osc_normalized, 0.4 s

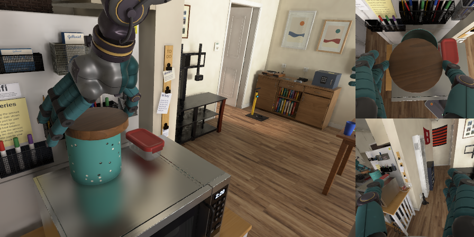R 608 -94 660, 38 92 -7, 90 -38 -19, 202, tips 0 -119 232, 37 116 235, 0 116 235, -37 116 235. L 127 960 563, 39 35 -85, 68 -73 1, 169, tips 0 103 232, 37 -125 232, 0 -94 235, -37 -125 232. Camera -453 718 825, 92 2 -39, 5 -100 7

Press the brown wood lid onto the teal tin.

[0.001, -0.007, 0.000, 0.000, 0.000, -0.001, -1.00, 0.000, 0.000, 0.000, 0.000, 0.000, 0.000, 0.000, 0.000, 0.000, 0.000, 0.000, 0.000, 0.363, 0.213, -0.091, 0.003, 0.005, 0.064, -0.53, 0.000, 0.000, 0.000, 0.000, 0.000, 0.000, 0.000, 0.000, 0.000, 0.000, 0.000, 0.000]
